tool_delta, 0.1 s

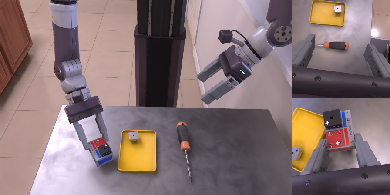R -137 600 468, 36 69 -62, -86 0 -50, 49. L 166 455 542, -66 75 -3, 6 9 99, 94. Camera 660, 1 67 74, 100 -1 0

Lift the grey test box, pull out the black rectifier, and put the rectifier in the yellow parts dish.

R510496491515500486490 L524488522498501500500
